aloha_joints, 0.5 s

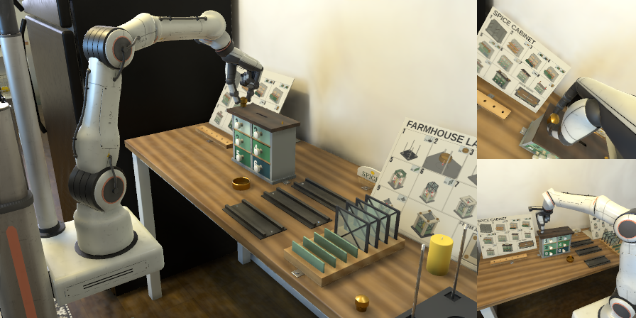R joints -23 9 87 -33 59 13, 661 223 235, 0 1 -100, 100 1 0, 11, tips 21 44 176, 22 89 178, 9 64 89, -15 61 79, -31 59 72. Torso joints 363. Base. Camera -218 -1162 694, 48 78 -39, 85 -53 -2
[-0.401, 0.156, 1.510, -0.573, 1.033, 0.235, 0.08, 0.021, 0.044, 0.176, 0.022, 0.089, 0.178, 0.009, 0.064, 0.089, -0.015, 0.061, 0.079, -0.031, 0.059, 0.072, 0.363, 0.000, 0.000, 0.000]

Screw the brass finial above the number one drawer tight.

[-0.401, 0.156, 1.509, -0.573, 1.036, 0.234, 0.10, 0.007, 0.044, 0.176, 0.036, 0.090, 0.178, 0.009, 0.063, 0.094, -0.014, 0.058, 0.085, -0.030, 0.058, 0.075, 0.363, 0.000, 0.000, 0.000]
